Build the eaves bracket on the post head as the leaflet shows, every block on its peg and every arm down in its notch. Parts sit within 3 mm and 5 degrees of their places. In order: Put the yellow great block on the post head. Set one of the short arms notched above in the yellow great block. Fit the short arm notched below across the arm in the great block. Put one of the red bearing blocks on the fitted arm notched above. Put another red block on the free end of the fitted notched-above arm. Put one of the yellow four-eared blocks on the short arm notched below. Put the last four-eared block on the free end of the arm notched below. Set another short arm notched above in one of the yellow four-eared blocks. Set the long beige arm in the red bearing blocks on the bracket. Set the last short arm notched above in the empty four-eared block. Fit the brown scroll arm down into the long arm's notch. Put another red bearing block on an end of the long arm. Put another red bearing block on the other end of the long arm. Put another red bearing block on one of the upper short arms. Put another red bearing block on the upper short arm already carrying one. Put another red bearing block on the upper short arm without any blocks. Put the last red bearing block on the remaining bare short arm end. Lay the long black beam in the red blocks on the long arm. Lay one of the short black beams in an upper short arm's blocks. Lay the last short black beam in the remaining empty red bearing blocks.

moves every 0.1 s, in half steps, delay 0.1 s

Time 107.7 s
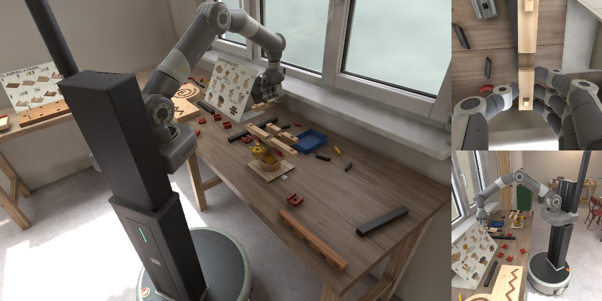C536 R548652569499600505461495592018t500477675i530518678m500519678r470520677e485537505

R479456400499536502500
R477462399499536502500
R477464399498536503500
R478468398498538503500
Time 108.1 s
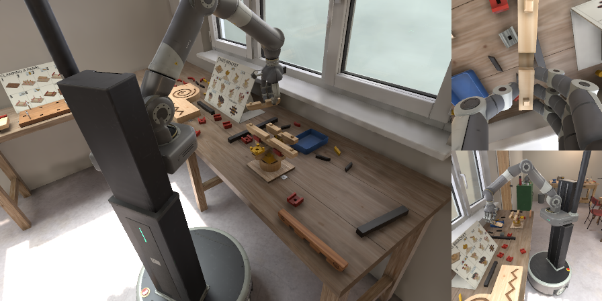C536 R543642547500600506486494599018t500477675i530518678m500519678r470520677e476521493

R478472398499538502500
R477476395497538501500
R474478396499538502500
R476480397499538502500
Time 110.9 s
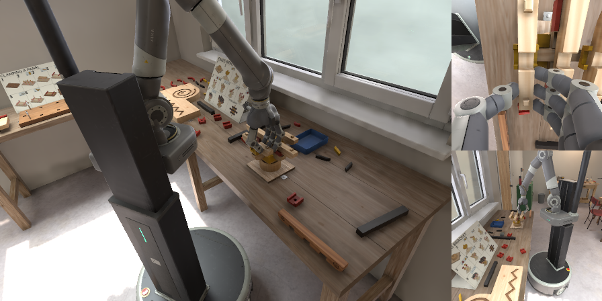C536 R522645454505600503586494550018t500477675i530518678m500519678r470520677e456500458

R499508502
R499504502
R500502500
hold
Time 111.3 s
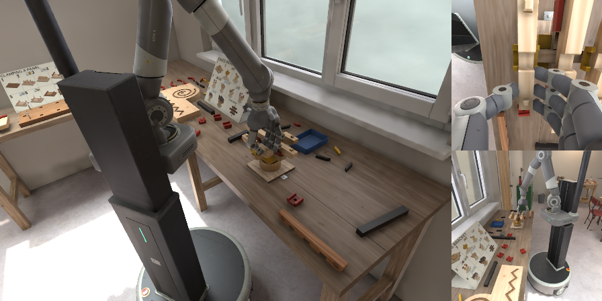C536 R522647454505600503586494550018t500477675i530518678m500519678r470520677e458501459

hold
R500500500t500516494i500490496m500490496r500492497
R500498500t500505498i500497499m500496499r500497499
Rt500499500i500501500m500501500r500501500
Rt500498500i500502500m500502500r500502500
R500496500t500497500i500503500m500503500r500504500
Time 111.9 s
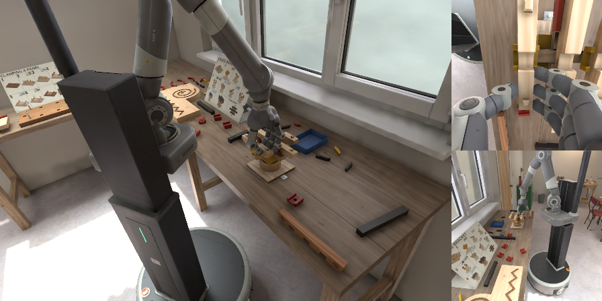C536 R522647454505600503586494550021t500475675i530519678m500520678r470521678e458501459

R500492500t500496500i500504500m500504500r500504500
R500482500t500487500i500514500m500514500r500512500
R500474500t500490500
R500466500
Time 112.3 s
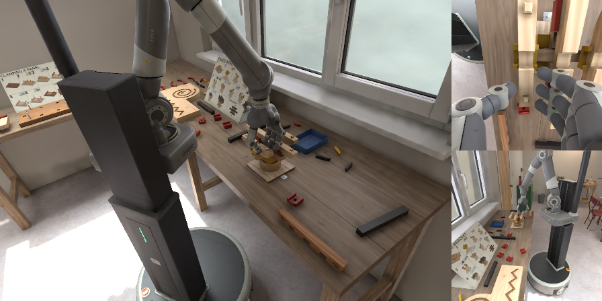C536 R522643454505600503586494550042t500466676i530530678m500531678r470531678e454500458

R500464500
R500464500i500502500
R500468500
R500480500
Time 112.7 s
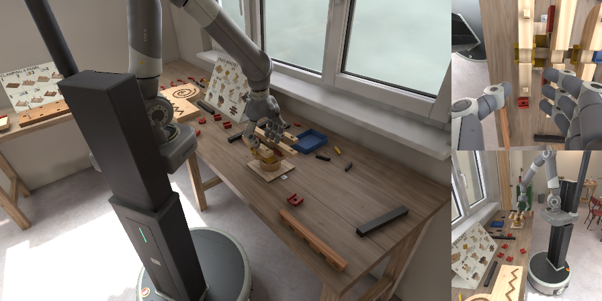C536 R522636454505600503586494550048t500464676i530534678m500535678r470534678e449498455

R500494500499500502500
hold
hold
Ri500501500r500501501
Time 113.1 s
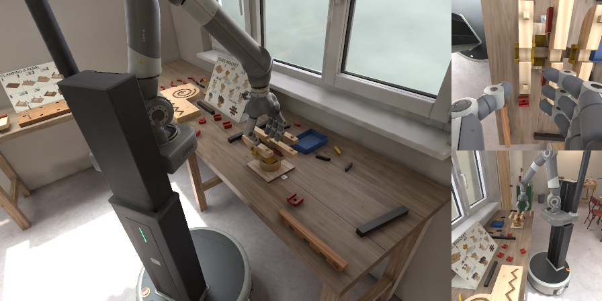C536 R522635454505600503586494550048t500464676i530534678m500535678r470534678e447498454

R500500500t500492503i500513502m500508502r500514503
Rt500473506i500537503m500526504r500542502
Rt500456503i500572489m500544502r500564494
Rt500452498i500567483m500544498r500567483
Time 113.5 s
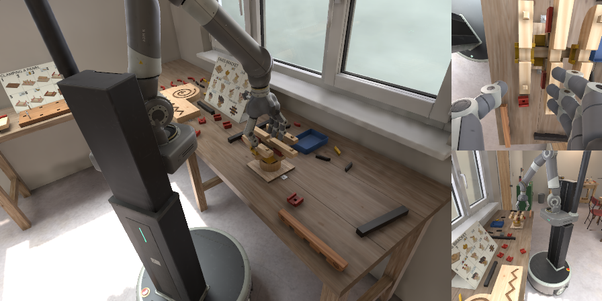C536 R522635454505600503586495550078t500450680i530558682m500551682r470560682e447498454

Rt500468496i500546482m500532495r500550478
Ri500520488
Rt500490496i500511492m500506498r500512491
Rt500495498i500509493r500506495
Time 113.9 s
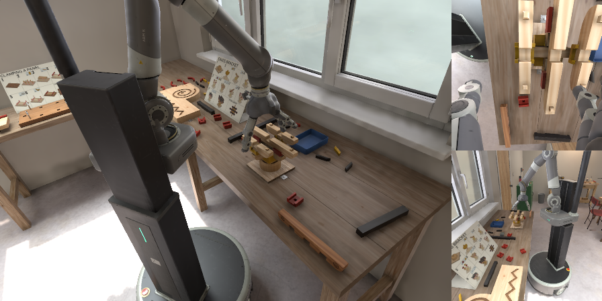C536 R522635454505600503586494550152t500412678i530617663m500590678r470620661e447498454

Rt500501498m500496500
R501494494t500511499m500488500
R505490484m500488500
R507494469501500498500t500510499m500489499
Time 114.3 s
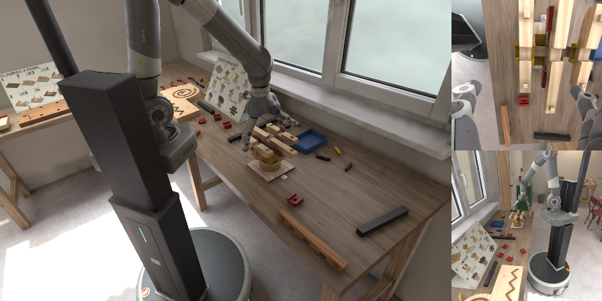C536 R523634453505600503586494550143t500416676i530625657m500582679r470624657e447498454

R510502457502498497500t500508500m500489500
R514510446502498497500t500508500m500489500
R518516436502498497500t500507500m500488500
R517520433t500507500m500489500
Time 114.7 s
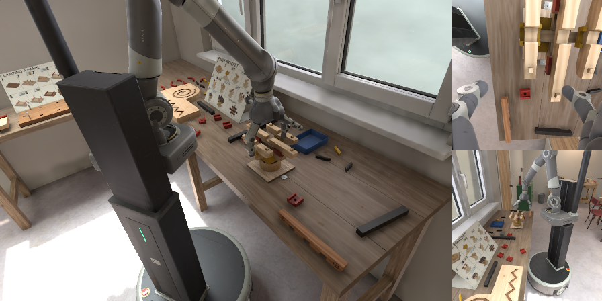C536 R525635443507600504585492551119t500425676i530625657m500568678r470624657e449498453

R518522431502500497500t500507500m500488500
R517524433500500496500t500508500m500488500
R517526433500498496500t500508500m500488500
R517528433500498496500t500509500m500488500
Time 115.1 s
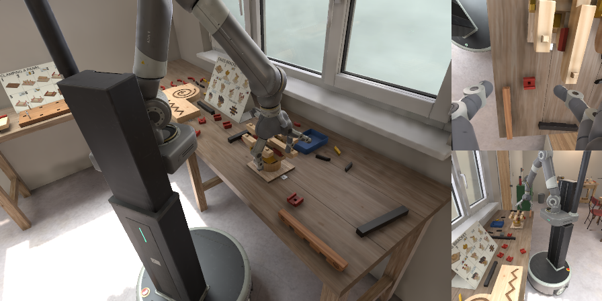C536 R529640428509599506585490552097t500433676i530625657m500554678r470624657e458501452

R516528435502498497500t500509500m500488500
R517528438503498495500t500510500m500488500
R515530437t500510500m500490500
R515534437500500496500t500509500m500495500
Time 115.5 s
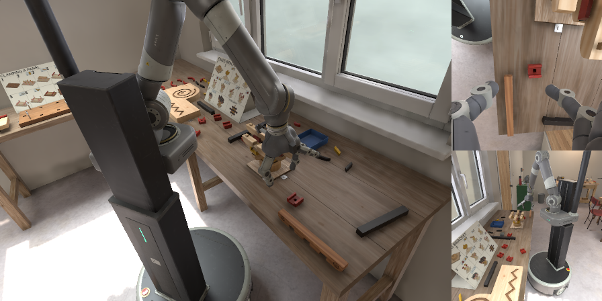C536 R533647414511599508584486553074t500443676i530625657m500540678r470624657e469505448

R516536439500500496500t500511500m500496500
R516536439502498497500t500511500
R515538441502498497500t500512500e542532462
R513542444500500496500t500502499m500496499e540534461
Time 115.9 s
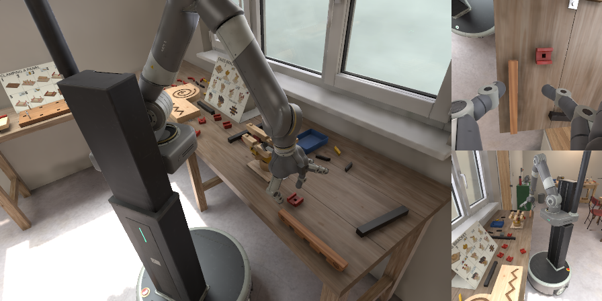C536 R537655400513599510583484554057t500455676i530625657m500535678r470624657e480511440

R512544449500500496500t500508498i500497502m500486496r500498502e535532458
R510542460t500502500i500500499m500499500r500500499e531530460
R508538472t500508499i500499501m500493499r500498501e524526468
R504528486499500497500t500503501i500502498m500508502r500502498e515518479
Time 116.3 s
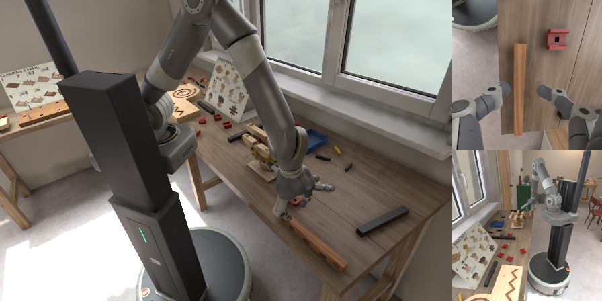C536 R539664390515598510582482554044t500461675i530623658m500528677r470622659e488518431

R500520493r500503497e508512486
R499510497r500503497e503506495
Ri500505496r500505496
Ri500505496r500503497
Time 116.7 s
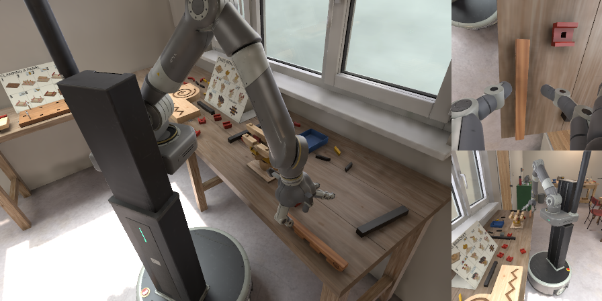C536 R540668389516598510582481554047t500463676i530620661m500534678r470619662e491521428

hold
Rr500505496
Rr500503497
R504510493t500506500m500495500r500506495
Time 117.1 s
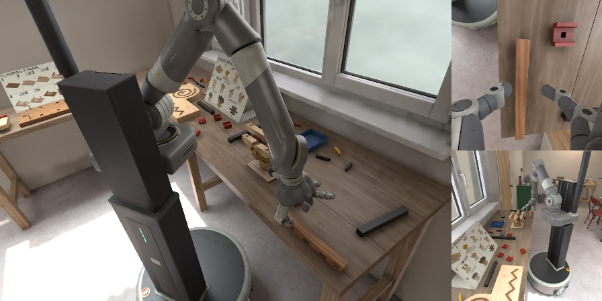C536 R540668389516598510582481554048t500463676i530625657m500534678r470620661e490521428

R512530479
R516542474t500506500m500495500
R511540481t500506500m500495500
R505530491501500498500t500506500m500495500
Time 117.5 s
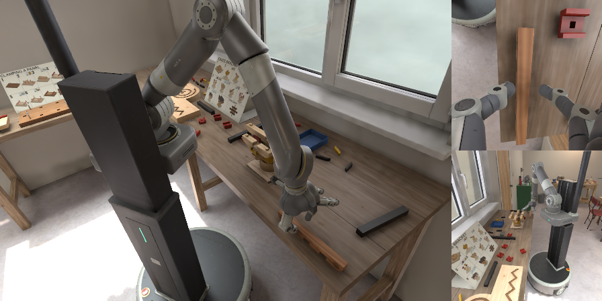C536 R542675385515598510582481554037t500469676i530625657m500529678r470624658e494526424

R500520500t500506500m500495500
R500514500t500506500m500495500
R500506500t500506500m500495500
R500502500t500506500m500495500
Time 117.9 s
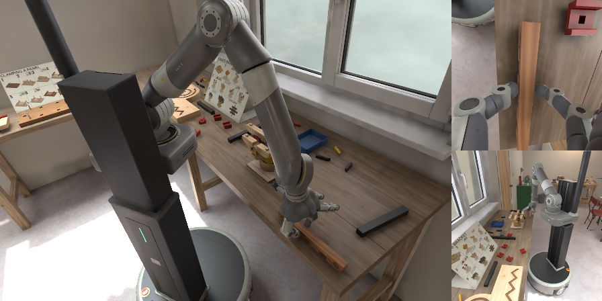C536 R542679384516598511582481554025t500475676i530625657m500523678r470624658e496530421

Rt500501500m500495500
Rt500508497i500498501m500488496r500499501
Rt500516493i500495504m500475489r500496504
Rt500523489i500493506m500466483r500492507
R500498500i500492506m500468484r500491507
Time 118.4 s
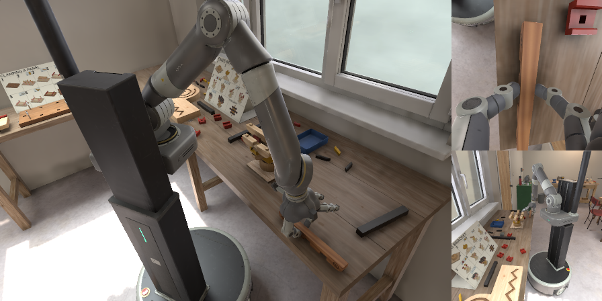C536 R542679384516598511582481554019t500478676i530622659m500520678r470623659e497530421

R500494500t500523490i500492506m500467484r500492506
R500486500i500492506r500492506
R500476500i500492505r500492505
R499460502i500492505r500492505
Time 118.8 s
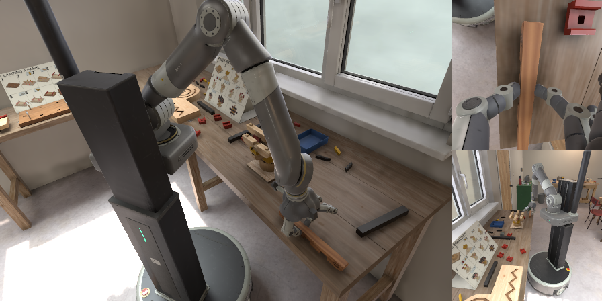C536 R542678384516598511582481554018t500479675i530613666m500520677r470613667e496529421

R498442503500502500500i500492505r500496502
R499424513500506500500i500492505r500495503
R499412525499512502500i500492505r500495503
R498406538499518502500
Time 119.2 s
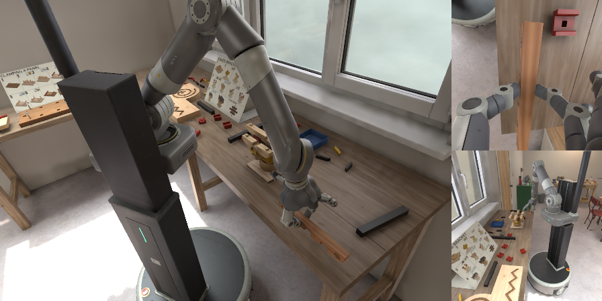C536 R542666386517598510583480552018t500479675i530604672m500520677r470605672e490522427

R497410552501524503500
R495418562501530503500
R496426572499534502500
R494434579499538502500
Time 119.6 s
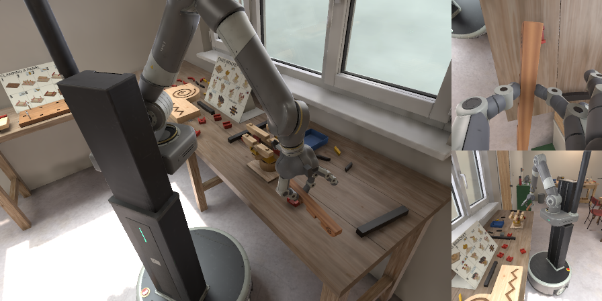C536 R541644398518598506592481533018t500479675i530598675m500520677r470601674e474507444

R493444580501538503500
R494454579501538503500
R495462581501538503500
R496466584501538503500e452484536
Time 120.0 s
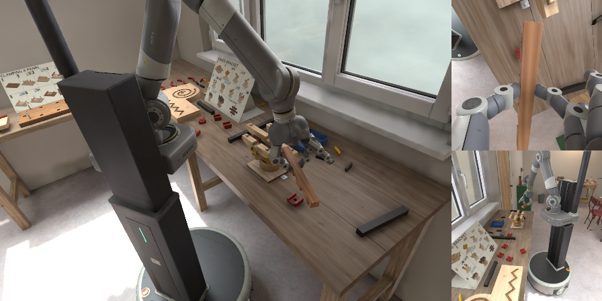C536 R540634413518598502598482509018t500479675i530598676m500520677r470601674e463502452

R495470586501540503500e456488530
R495474588501542503500
R494478590501544503500
R493484592501546503500
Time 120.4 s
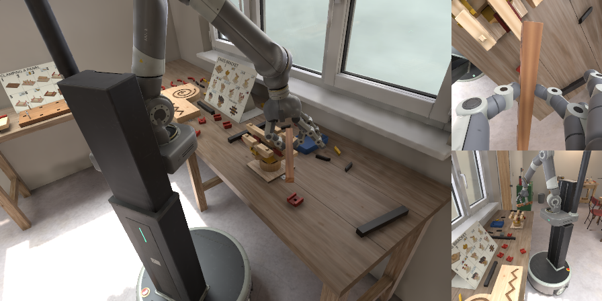C536 R539627431517599497596483479018t500479675i530598676m500520677r470601674e452499458

R495490597501546503500
R495494600501548503500
R493502604501550503500
R493514604502550501500
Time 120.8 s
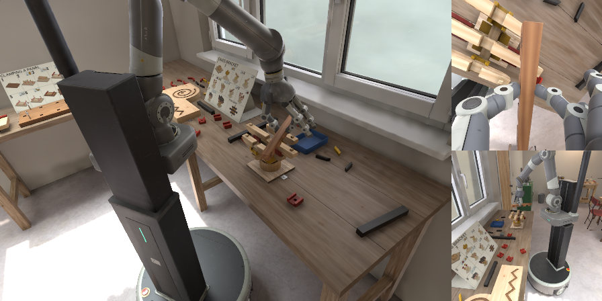C536 R538624452513599491583484446018t500479675i530598676m500520677r470601674e448499464

R493528596502548501500
R495542581502540501500
R497548559502528501500
R497544531503514499500
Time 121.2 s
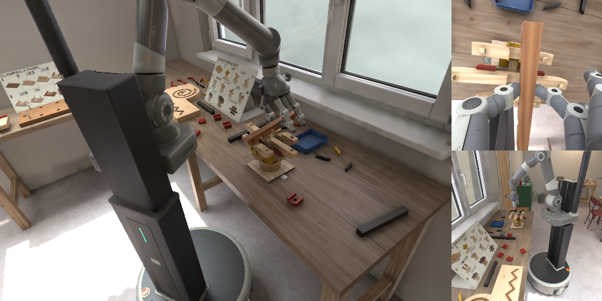C536 R536630473508599488559485421018t500479675i530598676m500520677r470601674e451503479

R500530512503506499500
R500514500
hold
hold
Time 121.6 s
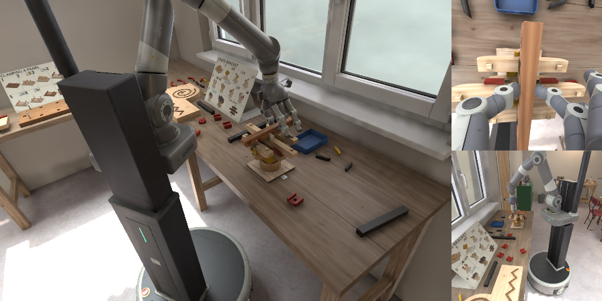C536 R536637477507599488553486416018t500479675i530598676m500520677r470601674e454507485

hold
hold
R500502500
R498506499497500501500
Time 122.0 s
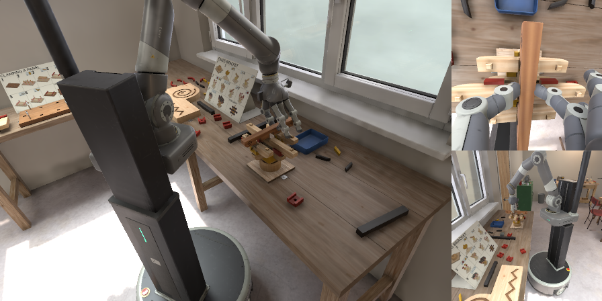C536 R536637477508599488553486417018t500479675i530598676m500520677r470601674e454506485

R498506499496500502500
R500506500
R500508500
R498512499
